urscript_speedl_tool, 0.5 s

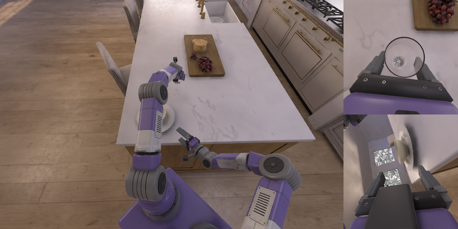R 50 787 384, -65 21 73, 14 98 -16, 94. L 41 717 800, 11 79 60, 98 -1 -17, 78. Camera 1816, 0 83 56, 100 0 0

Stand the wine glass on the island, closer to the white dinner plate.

speedl(in_tool([0.000, 0.000, 0.000, 0.00, 0.00, 0.00]), a=5) # right
rq_move(0) # right
speedl(in_tool([-0.075, 0.076, -0.057, -0.07, 0.00, 0.09]), a=5) # left
rq_move(58) # left
